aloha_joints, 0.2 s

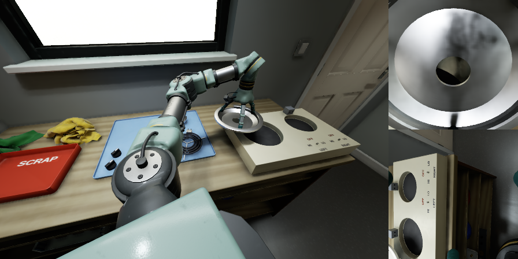R joints 104 20 -82 54 -106 78 -27, 744 -85 1305, 52 41 -75, -57 -49 -66, 142, tips 0 -82 147, 71 41 147, -71 41 147. L joints 92 63 -76 83 -141 134 86, 500 469 1155, 0 0 -100, -43 90 0, 142, tips 0 91 142, 79 -45 142, -78 -45 142. Torso joints 482. Base. Head 64 40. Camera 65 79 1527, 33 69 -65, 90 -44 0
[1.603, 1.098, -1.324, 1.443, -2.459, 2.337, 1.497, 1.00, 0.000, 0.091, 0.142, 0.079, -0.045, 0.142, -0.078, -0.045, 0.142, 1.820, 0.346, -1.438, 0.937, -1.858, 1.366, -0.467, 1.00, 0.000, -0.082, 0.147, 0.071, 0.041, 0.147, -0.071, 0.041, 0.147, 0.482, 0.000, 0.000, 0.000, 1.116, 0.698]

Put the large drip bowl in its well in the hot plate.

[1.611, 0.939, -1.332, 1.281, -2.473, 2.310, 1.492, 1.00, 0.000, 0.105, 0.134, 0.097, -0.055, 0.127, -0.095, -0.056, 0.129, 1.820, 0.347, -1.438, 0.940, -1.858, 1.366, -0.466, 1.00, 0.000, -0.082, 0.147, 0.071, 0.041, 0.147, -0.071, 0.041, 0.147, 0.482, 0.000, 0.000, 0.000, 1.116, 0.698]
